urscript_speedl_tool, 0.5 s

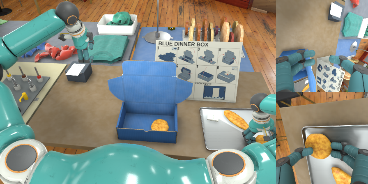R 486 794 570, 30 95 -3, -95 30 8, 40, tips 0 -29 129, 12 28 130, -12 28 130. L -218 466 792, 7 89 44, 11 -45 89, 32, tips 0 25 129, 12 -24 131, -12 -24 130. Base. Camera 805, -3 65 76, 100 5 0

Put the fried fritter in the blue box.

speedl(in_tool([-0.001, -0.023, -0.014, 0.16, 0.00, 0.00]), a=5) # right
rq_move(174) # right
set_thumb([0.000, 0.000, 0.000]) # right
set_index([0.000, 0.000, 0.000]) # right
set_middle([0.000, 0.000, 0.000]) # right
speedl(in_tool([0.000, 0.000, 0.000, 0.00, 0.00, 0.00]), a=5) # left
rq_move(190) # left
set_thumb([0.000, 0.000, 0.000]) # left
set_index([0.000, 0.000, 0.000]) # left
set_middle([0.000, 0.000, 0.000]) # left
set_base([0.000, 0.000, 0.000])
